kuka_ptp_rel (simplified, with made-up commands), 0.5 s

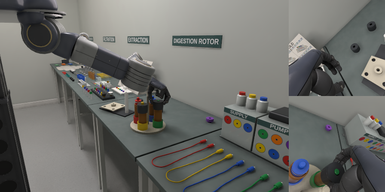R joints 22 65 -87 84 28 -92 92, 559 -104 929, 0 0 -100, 85 -52 0, 44, tips 14 17 124, 23 76 125, 6 77 124, -10 43 56, -22 42 51. L joints 90 92 -94 106 85 -49 9, 452 379 1032, 0 0 -100, -99 15 0, 23, tips 15 -28 124, 24 -66 125, 6 -66 125, -10 -40 66, -22 -39 60. Torso joints 631. Base. Camera 27 -891 1245, 48 83 -29, 87 -50 -1

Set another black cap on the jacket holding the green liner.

R: PTP_REL {A1 -2.07, A2 0.42, A3 1.82, A4 -1.07, A5 0.40, A6 -4.45, A7 4.50}
R: GRIP(51.9)
R: SET_thumb({thumb_x -2.8, thumb_y -28.8, thumb_z 5.3})
R: SET_index({index_x 2.2, index_y 15.9, index_z 2.1})
R: SET_middle({middle_x -0.3, middle_y 13.8, middle_z 2.2})
L: PTP_REL {A1 0.43, A2 0.11, A3 0.16, A4 0.42, A5 0.09, A6 -0.01, A7 -0.03}
L: GRIP(22.9)
